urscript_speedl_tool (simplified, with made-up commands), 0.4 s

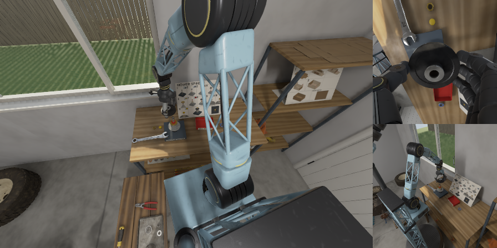R -126 630 607, 0 100 0, 12 0 99, 95, tips 0 -61 176, 30 50 178, 0 57 178, -30 49 178. Camera 854, 0 80 60, 100 0 0

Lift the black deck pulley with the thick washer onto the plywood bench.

speedl(in_tool([0.124, 0.135, 0.113, 0.00, 0.00, 0.00]), a=5)
rq_move(121)
set_thumb([0.000, 0.000, 0.000])
set_index([0.000, 0.000, 0.000])
set_middle([0.000, 0.000, 0.000])
set_ring([0.000, 0.000, 0.000])
